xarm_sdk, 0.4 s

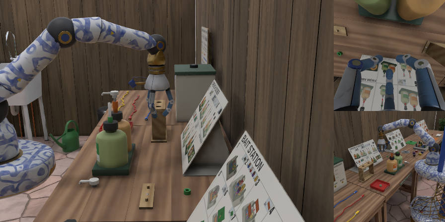R 590 187 192, 0 0 -100, 37 93 0, 36, tips 0 -26 147, 22 13 146, -22 13 146. Base. Camera 645 -1099 549, -1 96 -26, 100 1 -2
arm.set_servo_cartesian([590.5, 186.7, 191.7, 179.9, -0.1, 158.3])
arm.set_gripper_position(213)
arm.move_thumb(0.0, -25.9, 146.5)
arm.move_index(22.2, 12.9, 146.3)
arm.move_middle(-22.4, 13.1, 146.4)
base.move(0.0, 0.0, 0.0)

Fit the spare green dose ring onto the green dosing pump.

arm.set_servo_cartesian([628.6, 89.2, 173.1, 180.1, 0.0, 158.2])
arm.set_gripper_position(216)
arm.move_thumb(0.0, -26.3, 146.5)
arm.move_index(22.3, 13.0, 146.3)
arm.move_middle(-23.1, 13.0, 146.5)
base.move(0.2, -0.2, 0.0)
